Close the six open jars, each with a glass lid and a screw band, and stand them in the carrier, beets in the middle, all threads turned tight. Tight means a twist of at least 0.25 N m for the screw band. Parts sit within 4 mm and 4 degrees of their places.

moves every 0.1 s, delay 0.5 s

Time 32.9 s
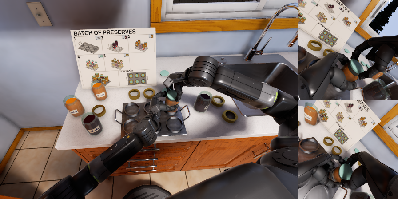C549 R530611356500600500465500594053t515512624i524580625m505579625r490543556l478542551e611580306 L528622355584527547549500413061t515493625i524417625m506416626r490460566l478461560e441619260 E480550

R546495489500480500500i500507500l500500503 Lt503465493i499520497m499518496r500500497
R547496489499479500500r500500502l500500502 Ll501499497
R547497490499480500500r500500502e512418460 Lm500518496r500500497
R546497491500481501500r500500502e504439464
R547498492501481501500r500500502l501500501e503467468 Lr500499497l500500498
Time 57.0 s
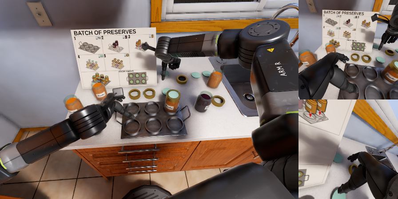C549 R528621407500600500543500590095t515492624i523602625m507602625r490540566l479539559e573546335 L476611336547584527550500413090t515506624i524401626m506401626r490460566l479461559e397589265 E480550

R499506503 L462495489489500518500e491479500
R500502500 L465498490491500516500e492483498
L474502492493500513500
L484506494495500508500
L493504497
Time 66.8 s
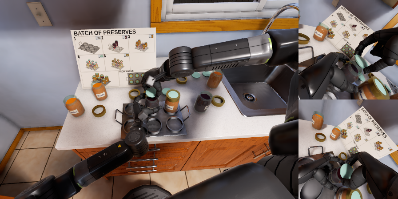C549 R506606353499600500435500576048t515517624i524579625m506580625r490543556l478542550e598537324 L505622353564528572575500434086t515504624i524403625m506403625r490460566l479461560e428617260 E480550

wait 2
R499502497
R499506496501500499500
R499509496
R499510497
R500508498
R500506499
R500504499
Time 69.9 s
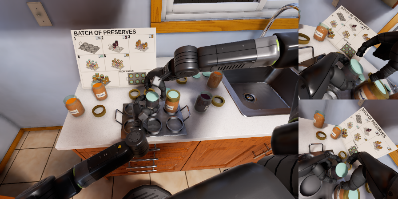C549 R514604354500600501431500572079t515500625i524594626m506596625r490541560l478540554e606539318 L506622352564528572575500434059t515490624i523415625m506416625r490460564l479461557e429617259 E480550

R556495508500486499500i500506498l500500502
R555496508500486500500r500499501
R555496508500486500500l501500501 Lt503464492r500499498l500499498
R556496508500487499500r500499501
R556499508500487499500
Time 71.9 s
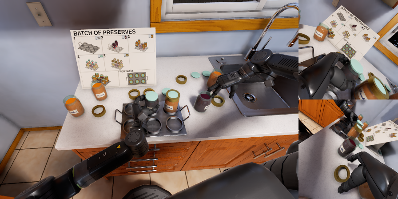C549 R591629366500600500400500500092t515493624i523598627m506601625r490540566l478539559e623551300 L505622352564528572575500434059t515490625i524416625m507416625r490457556l478458551e428617259 E480550

hold
hold
L500499499
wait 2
R500506499t500505500i500501499m500495500
R500514499500500501500t500510500i500495499m500489500
R500516499t500511500i500495499m500488500
R499512499t500510499m500488500
R499506499t500510500i501494499m500488500
Rt500511500i501491500m500488500
Rt500511500i500490500m500495500
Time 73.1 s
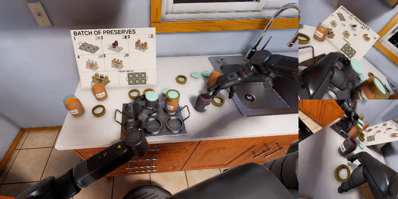C549 R591631367500600500400500500087t515496625i523597627m506598625r490540566l478539559e622552301 L505622352564528572575500434059t515490625i524416625m507416625r490457556l478458551e428617259 E480550

Rt500498500i500490500m500501500
Rt500499500i500502500m500498499
R499498499t501512499i499497500m500491498r500500499l501501499 Lt504465492
R499491499t502529496i499492499m500486497r500500497l501501497
R499480499500499500500t502536492i499485498m499482496
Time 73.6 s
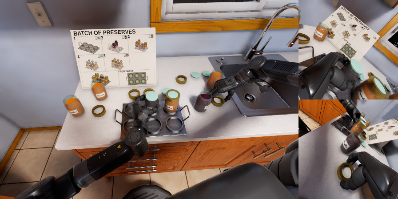C549 R591635367499600500400499500059t515510625i524586626m506582626r490540566l478539559e621552302 L505622352564528572575500434059t515490625i524416625m507416625r490457556l478458551e428617259 E480550

R498466499500495500500i499485498m499482495r500500497
R497456498500491500500t502535492i498483498m500479495r500500497l500500498
R491449498500486500500l500500498
R484449497500482500500r500500497l500501498
R473452495499480500500e492488512 Le502500501
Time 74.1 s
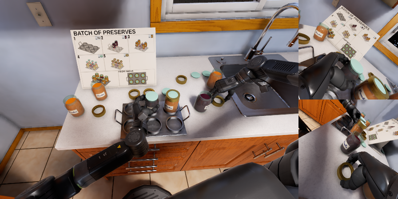C549 R591633366500600500400500500055t516512625i524583626m506581625r490540564l479540557e622552301 L505622352564528572575500434059t516490624i524416625m507416625r490457556l478458551e428617259 E480550

R464460493499479499500r500501497l500501498
R456469493500479499500
R450479492500479500500
R446488491500480500500t501535491r500501498l500501498
R445495490499480500500e477491525
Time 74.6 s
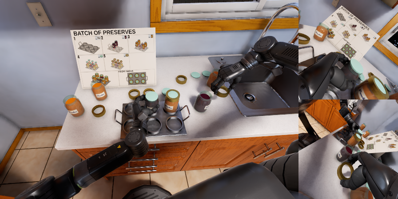C549 R587612366499600501402499479055t516512625i524582626m506581626r490540560l479540554e621548301 L505622352564528572575500434059t516490624i524416625m507416625r490457556l478458551e428617259 E480550

R444498490500480500500
R444498491500480501500r500502499
R445499490500480501500
R446499491500480500500e464494527
R445499490500480500500e460494527
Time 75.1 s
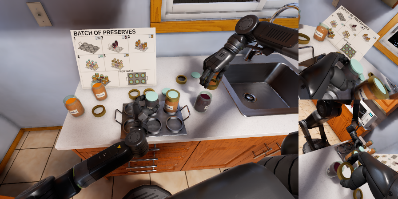C549 R565600362500600500416500446054t515512625i524582626m506581626r490541557l478542552e613543311 L505622352564528572575500434059t516490624i524416625m507416625r490457556l478458551e428617259 E480550

R445498491500480500500e457494525
R445499490500480501500e454498524
R446501491500480501500e452499521
R452504491500481500500
R458505492501482500500
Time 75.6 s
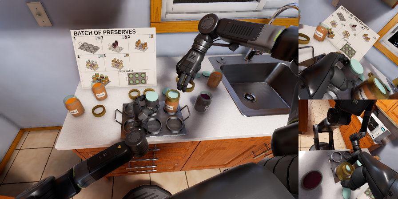C549 R538600358500600500439500421054t515512624i524582626m506581626r490543556l478542551e597540325 L505622352564528572575500434059t516490624i524416625m507416625r490457556l478458551e428617259 E480550

R471508494501486500500
R484508496500491501500
R494505498500496501500
R498501499
hold
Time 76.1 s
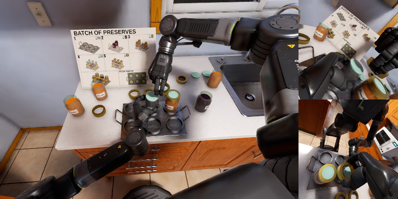C549 R515601354500600499466499406054t515512624i524582626m506581626r490543556l478542551e578540333 L505622352564528572575500434059t516490624i524416625m507416625r490457556l478458551e429617259 E480550

hold
hold
hold
hold
hold
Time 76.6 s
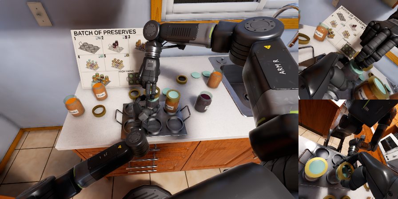C549 R506605353499600500480500402054t515512624i524582626m506581626r490543556l478542551e569542336 L506622352564528572575500434059t516490624i524416625m507416625r490457556l478458551e429617259 E480550

hold
R499504498500496499500
R499509498500491499500
R499511498500485499500e483502503
R500508499501481499500
R500505498501479499500
R500504499500479500500
R499502499500479500500
R499502499500478500500
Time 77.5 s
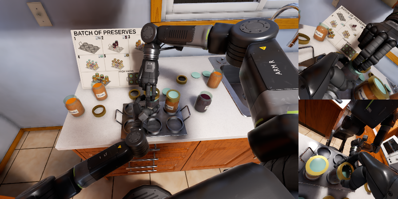C549 R506608353500600500490500400054t515512624i524582626m506581626r490543556l478542551e566543336 L506622352564528572575500434059t516490624i524416625m507416625r490457556l478458551e429617259 E480550

R499502498500479499500e485497500
R500502498500479499500
R500501499500483500500
R500501499500487500500
R500501499
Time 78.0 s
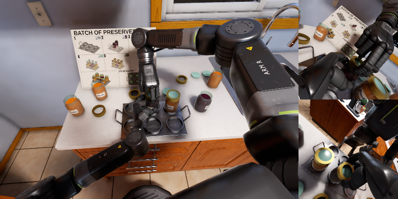C549 R506610353500600500526500404054t515512624i524582626m506581626r490543556l478542551e558544337 L506622352564528572575500434059t516490624i524416625m507416625r490457556l478458551e429617259 E480550

hold
hold
R500500499501512500500
R500500499501526500500t503535491
R500500499501543500500e525503499
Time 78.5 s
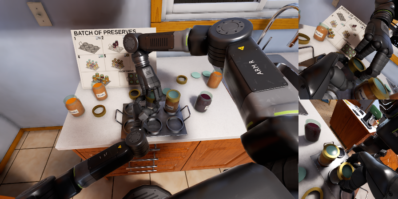C549 R507611353501600500550499414054t515512624i524582626m506581626r490543556l478542551e554544337 L506622352564528572575500434059t516490624i524416625m507416625r490457556l478458551e429617259 E480550

R499500499500554500500
R500500498500560500500e545500494
R500500498501561501500
R500500498501562500500e554494486
R500500499501562501500
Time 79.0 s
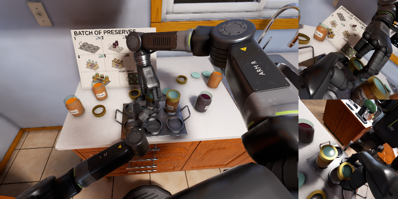C549 R507611353501600500523500403055t515512624i524582626m507581625r490543556l478542551e559545337 L506622352564528572575500434059t516490624i524416625m507416625r490457556l478458551e429617259 E480550

R500500499501562500500e549489480
R500500499501560501500
R499500498500553501500e531483482
R499500499500546500500t503535493i499485498m499481495
R499500499500540500500e506468490
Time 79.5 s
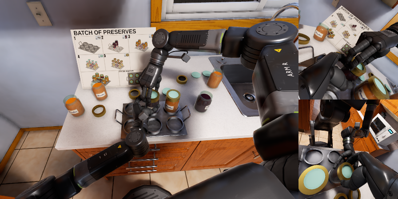C549 R506611353501600500429501429054t515512624i524582626m507581625r490543556l478542551e582543332 L505622352563528572575500434059t516490624i524416625m507416625r490457556l478458551e429617259 E480550

R499500499501535500500
R499500498501530500500t503534493i498486498e491465495
R499500498500526499500t503532493i498487498m500483496e492475497
R499500498500524500500t503534492i498486498e497492499
R499501498500525500500t504536492m500482495e506508500
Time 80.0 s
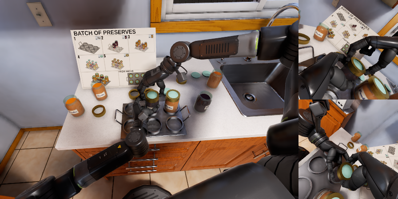C549 R506612354501600500400501507054t515511624i524581626m506580625r490543556l478542551e595534325 L505622352564528572575500434059t516490624i524416625m507416625r490457556l478458551e428617259 E480550

R499501498500531500500i499485498m500481495e510527503
R499501498500540499500t504537491e507538507
R500500499501547500500e497538511
R500500499501553500500
R499500499501558500500t504535492
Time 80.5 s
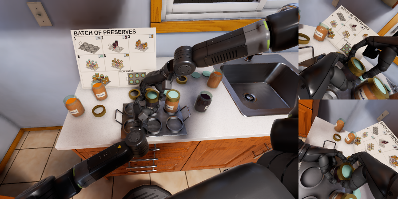C549 R506612354501600500413501550055t515511624i523581625m506580625r490543556l478542551e593525323 L505622352564528572575500434059t516490624i524416625m507416625r490457556l478458551e428617259 E480550

R499500499500561500500e449503523
R499500499500562500500
R499500499500562499500e441499516
R499501499501562499500
R499500498501561499500e451504508
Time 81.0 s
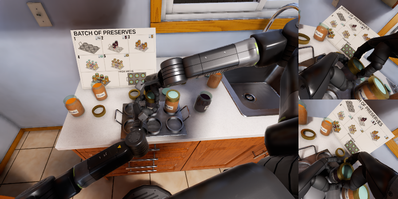C549 R506612354500600500474500597054t515511624i524581625m506580625r490543556l478542551e588539329 L505623352564528572575500434059t516490624i524416625m507416625r490457556l478458551e428617259 E480550

R500500498500558499500e456495504
R499500499499549499500t506535492e463484500
R499500498500536499500e473484498
R499500498500520500500
R499500498500508500500
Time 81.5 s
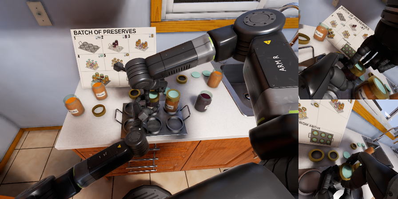C549 R507611354500600501570500572054t514511624i524581625m506580625r490543556l478542551e563539337 L506622352564528572575500434059t516490624i524416626m507416625r490457556l478458551e429617260 E480550

hold
hold
R499500499499498500500t503524496i498490499m500487497
R499500499499497500500t501506500i500498500m500497500
Rt500499500i500501500m500501500
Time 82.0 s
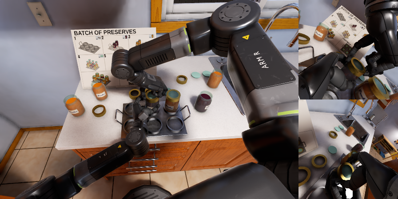C549 R507612354501600501596499527054t515511624i524581625m506580625r490543556l478542551e553535336 L506622352564528572575500434059t516490624i524416626m507416625r490457556l478458551e429617260 E480550

R499500499500497500500t500499500i501501500m500501500
R499500499500487500500t500499500i500502500m500502500
R499499499500474500500t500498500i500502500m500502500e508490498
R500499498500459500500t500493500i500506500m501506500r500499502l500499501
R500498498500448500500t500491500i500510500m501510500r500497503l500500503
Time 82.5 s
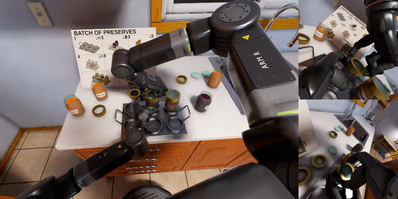C549 R507612354501600500596499529057t515510624i524582626m506581625r490543556l478542551e553535336 L506622352564528572575500434059t516490624i524416625m507416625r490457556l478458551e429617260 E480550

R500498498499443500500t500494500i500507500m501507500r500499505l500499503e537488494
R500498499499441500500i499503500r500499503l501498506
R500498499500440500500r499501505
R499499498500441500500t500501500r500499505l500500503e558509486
R499498498500441500500l500500502
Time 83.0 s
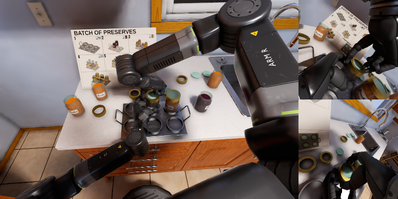C549 R507612353500600500570500571071t515503624i524589626m506589626r490542557l478541552e559531335 L506622352564528572575500434059t516490624i524416626m507416625r490457556l478458551e429617259 E480550

R500499499500442500500r500499503
R500498500500448501500e537498482
R500499500500454501500
R499498500499459501500
R499499500500465500500l501500501
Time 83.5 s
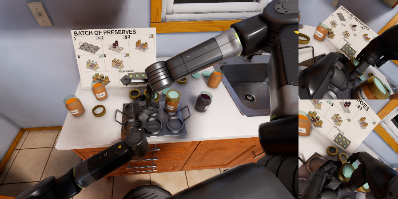C549 R506612353501600499476501597076t515501624i523592626m507592626r490540565l478540558e584531330 L506622352564528572575500434059t516490624i524416626m507416625r490457556l478458551e429617259 E480550

R499498500500471501500
R499498500500473500500e504508500
R499498500500474500500e510525501
R500499499500471500500e513539502
R500499498500466500500e507541504
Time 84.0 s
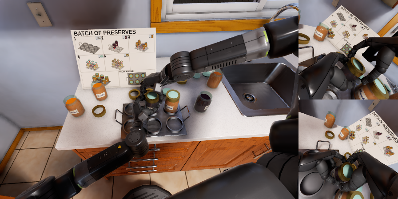C549 R506612353501600499415501553076t515501624i523592626m507592625r490540566l478539559e594528324 L505623352564528572575500434059t516490624i524416626m507416625r490457556l478458551e428617259 E480550

R500499498500463500500e499543507
R499499498500457500500
R500499499500450500500
R499499499500442501500
R499499498500440501500
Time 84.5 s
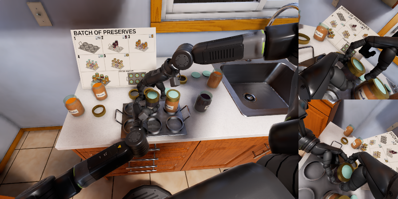C549 R506612354501600500400501507076t515501624i523592626m507592626r490540566l479539560e597539325 L505622352564528572575500434059t516490624i524416625m507416625r490457556l478458551e428617259 E480550

R499499498500440500500e447504520
R499499498500440499500
R499498499500441499500e445493513
R500498499501440499500
R500498500501440499500e456491504
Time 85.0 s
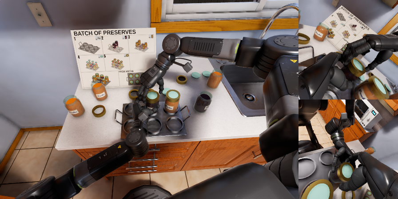C549 R506612353500600500429500430076t515501624i523592626m507592625r490540566l479539560e584551332 L505623352564528572575500434059t516490624i524416626m507416625r490457556l478458551e428617259 E480550

R500499500501440499500
R500498500501446499500e471485500
R501499499501456499500e478483500
R501498499501470499500
R500499499501485499500
